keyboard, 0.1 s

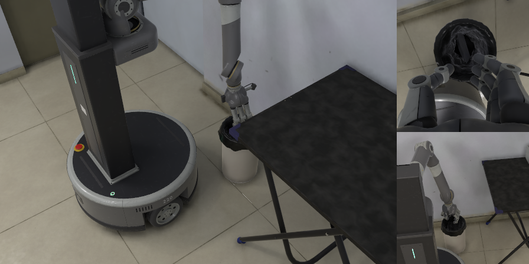R 148 1342 1432, 12 99 3, 35 -2 -94, 41, tips 0 -33 176, 30 31 178, 0 31 178, -30 31 178. Camera 1720, -2 71 71, 100 2 0

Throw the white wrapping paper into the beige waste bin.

> a3 r13 s1 l3 z6 thumb 0 -1 0 index 0 2 0 middle 0 1 0 ring 0 1 0
